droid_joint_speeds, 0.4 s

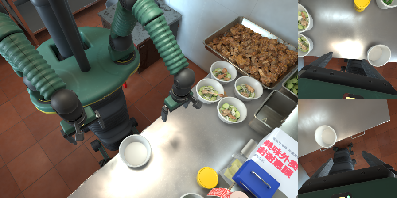R joints -7 -3 4 125 0 59 11, 355 -138 276, 0 0 -100, 0 -100 0, 110. L joints 4 18 0 108 0 54 -4, 461 224 226, 0 0 -100, 0 -100 0, 110. Torso joints 657. Base. Camera 710 -100 1032, -40 29 -87, 57 82 1

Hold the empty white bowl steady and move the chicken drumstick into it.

[0.00, 0.01, 0.00, 0.04, 0.01, -0.09, 0.02, 0.36, 0.08, 0.01, -0.02, 0.01, 0.03, -0.02, -0.10, 0.36, 0.000, -0.001, 0.001, 0.001]
